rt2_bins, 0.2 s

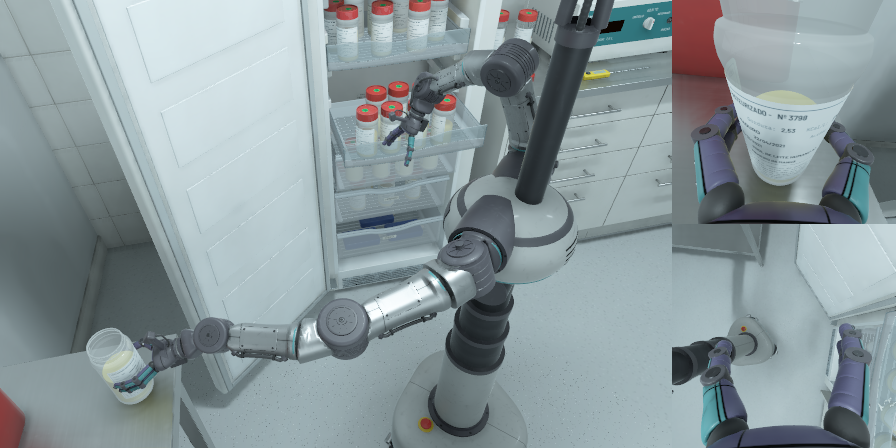R 323 -126 1035, 25 39 -88, 84 -55 0, 83, tips 0 -51 96, 8 49 97, -8 50 97. L 456 620 983, 69 69 -24, 71 -71 1, 60, tips 0 36 96, 8 -36 97, -8 -35 97. Camera -120 766 1720, 43 -59 -68, -83 -55 -4

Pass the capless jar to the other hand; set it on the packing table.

0 128 128 128 128 128 128 0 128 128 128 128 128 128 128 128 128 128 128 126 128 128 128 116 128 128 128 128 128 128 128 128 128
